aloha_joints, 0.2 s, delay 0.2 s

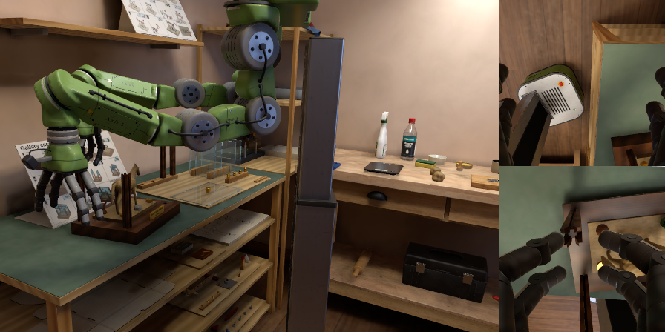R joints -28 30 51 22 133 123 -90, 600 58 1056, 9 -4 -100, -26 -97 2, 30, tips 18 -23 146, 18 23 146, -18 24 146, -18 -24 146. L joints 35 -9 75 47 119 149 -119, 440 450 1045, 0 0 -100, 92 -39 0, 126, tips 18 74 147, 18 -74 147, -18 -74 147, -18 74 147. Torso joints 827. Base. Camera -18 1244 1356, 8 -97 -23, -99 -10 4
[0.613, -0.157, 1.311, 0.819, 2.076, 2.603, -2.084, 1.00, 0.018, 0.074, 0.147, 0.018, -0.074, 0.147, -0.018, -0.074, 0.147, -0.018, 0.074, 0.147, -0.492, 0.520, 0.891, 0.380, 2.315, 2.148, -1.579, 0.24, 0.018, -0.023, 0.146, 0.018, 0.023, 0.146, -0.018, 0.024, 0.146, -0.018, -0.024, 0.146, 0.827, 0.000, 0.000, 0.000]

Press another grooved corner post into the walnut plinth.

[0.613, -0.155, 1.309, 0.819, 2.076, 2.602, -2.083, 1.00, 0.018, 0.074, 0.147, 0.018, -0.074, 0.147, -0.018, -0.074, 0.147, -0.018, 0.074, 0.147, -0.362, 0.331, 1.080, 0.471, 2.180, 2.310, -1.389, 0.24, 0.018, -0.023, 0.146, 0.018, 0.023, 0.146, -0.018, 0.023, 0.146, -0.018, -0.023, 0.146, 0.827, 0.000, 0.000, 0.000]
